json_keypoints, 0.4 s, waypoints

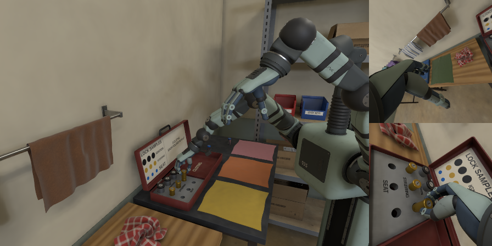R 603 -242 74, 3 1 -100, 100 8 3, 18, tips 13 22 104, 20 53 105, 6 52 105, -8 36 47. L 520 213 472, 0 0 -100, -100 0 0, 81, tips 13 10 103, 18 -89 104, 3 -89 105, -11 -90 102. Base. Camera 734 672 616, -14 -94 -30, -99 16 -2
{"right": {"points": [599.2, -243.1, 194.3, 584.3, -243.8, 73.7, 621.8, -240.8, 75.0], "thumb": [12.9, 22.5, 104.0], "index": [20.0, 53.1, 105.2], "middle": [5.5, 52.3, 105.2], "ring": [-8.2, 35.8, 46.9]}, "left": {"points": [520.5, 213.0, 591.7, 470.0, 213.0, 471.8, 570.6, 213.0, 471.6], "thumb": [12.6, 10.3, 103.3], "index": [17.7, -89.0, 104.3], "middle": [3.4, -89.5, 105.3], "ring": [-10.5, -90.1, 102.1]}, "base": [0.0, 0.0, 0.000]}

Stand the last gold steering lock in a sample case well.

{"right": {"points": [599.2, -243.3, 188.6, 591.8, -243.4, 68.3, 614.5, -241.6, 69.1], "thumb": [14.4, 34.4, 101.0], "index": [18.9, 46.1, 103.2], "middle": [5.3, 46.5, 103.0], "ring": [-8.2, 35.1, 47.6]}, "left": {"points": [520.2, 213.0, 591.7, 469.9, 213.0, 471.7, 570.5, 213.0, 471.7]}, "base": [-0.3, 0.0, 0.000]}
